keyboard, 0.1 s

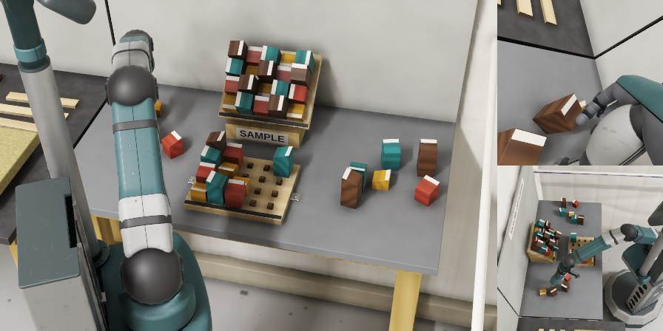R -315 1152 1563, 21 98 -8, -38 15 91, 32, tips 15 14 125, 15 78 126, 6 44 74. Base. Camera 1270, -3 66 75, 100 4 0

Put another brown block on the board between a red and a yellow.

> a5 w10 i1 e2 j3 x1
